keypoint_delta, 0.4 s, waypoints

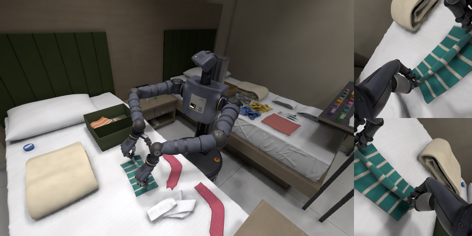R -228 796 723, 7 98 19, -73 18 -66, 0, tips 16 41 125, 22 54 127, 2 50 126, -13 47 122, -28 49 109. L -113 798 549, 21 98 -1, 88 -18 43, 0, tips 16 -41 125, 23 -55 127, 5 -53 125, -13 -47 121, -28 -49 109. Base. Camera 1437, 4 56 83, 100 -7 0

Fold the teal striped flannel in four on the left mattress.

R485517491507497508507498509t505542475i497472486m503489493r500501500l500500500 L485517487508498503508499503t505458476i495527487m500511494r500500500l500500500 B500500500
